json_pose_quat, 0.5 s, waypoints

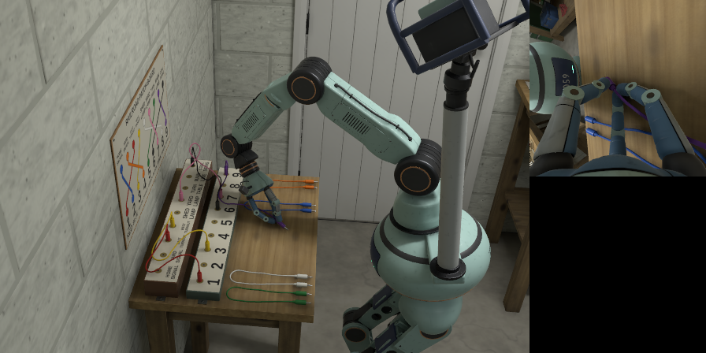R 366 -48 20, -51 49 -70, 51 -48 -71, 7, tips 0 -22 150, 6 3 146, -5 3 145. Base. Camera 269 1469 1239, 7 -82 -57, -100 -9 2
{"arm": {"position": [0.366, -0.048, 0.020], "rotation": [0.354, -0.848, -0.364, 0.152], "gripper": 0.007, "thumb": [0.000, -0.022, 0.150], "index": [0.006, 0.003, 0.146], "middle": [-0.005, 0.003, 0.145]}, "base": [0.000, 0.000, 0.000]}

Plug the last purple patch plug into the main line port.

{"arm": {"position": [0.365, -0.048, 0.041], "gripper": 0.000, "thumb": [0.000, -0.008, 0.146], "index": [0.006, 0.003, 0.145], "middle": [-0.006, 0.002, 0.145]}}
